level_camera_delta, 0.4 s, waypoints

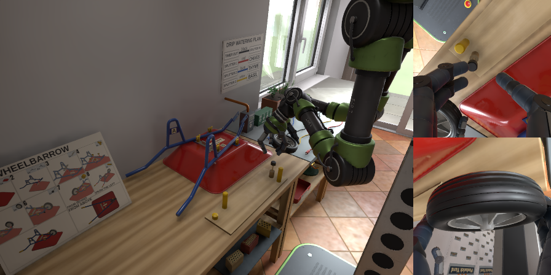R 374 625 1110, 4 81 -58, 93 18 31, 126, tips 0 -69 146, 12 77 145, -12 76 145. L 277 575 944, 1 100 0, -100 1 1, 36, tips 0 27 145, 12 -26 147, -12 -26 146. Base. Camera 730, 0 48 88, 100 -1 0

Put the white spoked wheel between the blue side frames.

R450430579531512559487t500525504i500479507m500479506 L517514513500502501499t500500500i500500500m500500500 B500500500
